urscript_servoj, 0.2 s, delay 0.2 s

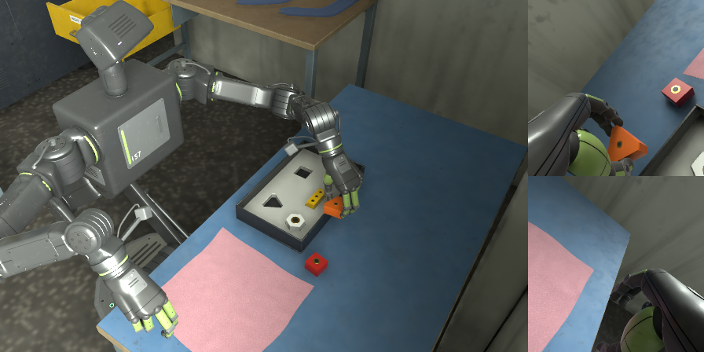R joints 92 73 -68 107 -105 83 -145, 490 -369 141, 0 0 -100, 100 -5 0, 57, tips 15 11 124, 24 82 125, 6 83 125, -10 40 66, -22 39 59. L joints 79 28 -54 81 57 -84 23, 619 132 102, 1 1 -100, -94 33 0, 39, tips 15 -21 124, 24 -78 126, 6 -72 124, -10 -41 57, -21 -41 52. Torso joints 302. Base. Camera 945 -641 983, -42 59 -69, 82 58 0
servoj([1.6132, 1.2691, -1.1933, 1.8593, -1.8243, 1.4442, -2.5251]) # right
rq_move(104) # right
set_thumb([0.015, 0.011, 0.124]) # right
set_index([0.024, 0.082, 0.125]) # right
set_middle([0.006, 0.083, 0.125]) # right
set_ring([-0.010, 0.040, 0.066]) # right
set_little([-0.022, 0.039, 0.059]) # right
servoj([1.3768, 0.4879, -0.9459, 1.4107, 1.0032, -1.4644, 0.4040]) # left
rq_move(151) # left
set_thumb([0.015, -0.021, 0.124]) # left
set_index([0.024, -0.078, 0.126]) # left
set_middle([0.006, -0.072, 0.124]) # left
set_ring([-0.010, -0.041, 0.057]) # left
set_little([-0.021, -0.041, 0.052]) # left
set_torso([0.302])
set_base([0.000, 0.000, 0.0000])

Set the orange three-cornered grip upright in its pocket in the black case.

servoj([1.6129, 1.2678, -1.1937, 1.8572, -1.8250, 1.4436, -2.5260]) # right
set_thumb([0.015, 0.010, 0.124]) # right
set_index([0.024, 0.083, 0.125]) # right
set_ring([-0.010, 0.040, 0.065]) # right
set_little([-0.021, 0.039, 0.059]) # right
servoj([1.3134, 0.5763, -0.9367, 1.8693, 0.9240, -1.7244, 0.8761]) # left
rq_move(187) # left
set_thumb([0.016, -0.030, 0.122]) # left
set_index([0.023, -0.069, 0.124]) # left
set_middle([0.006, -0.070, 0.124]) # left
set_ring([-0.010, -0.042, 0.057]) # left
set_base([0.000, 0.000, -0.0001])
